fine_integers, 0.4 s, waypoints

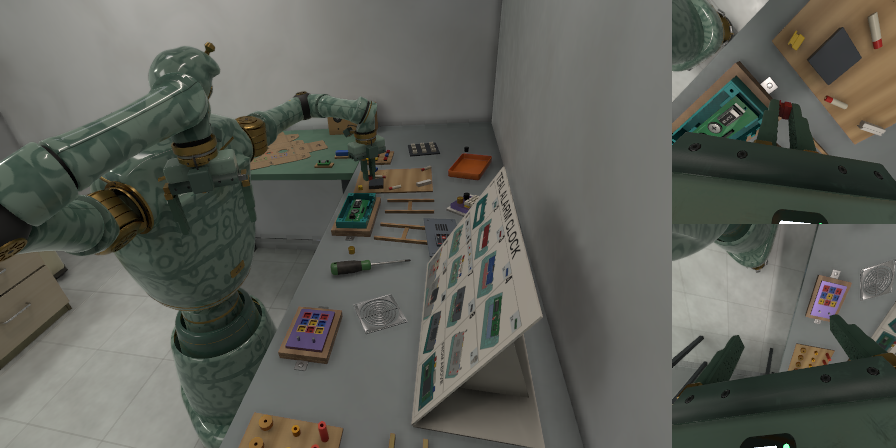R 346 -182 1082, -1 0 -100, 82 57 -1, 110. L 393 446 885, 0 2 -100, 65 76 1, 14. Base. Camera 820 -619 1404, -41 75 -51, 91 40 -12
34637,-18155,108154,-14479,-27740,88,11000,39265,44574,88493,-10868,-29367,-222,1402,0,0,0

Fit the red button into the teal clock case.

34647,-18179,108143,-14476,-27732,79,11000,42938,38492,87074,-17759,-25853,-122,900,-6,3,3
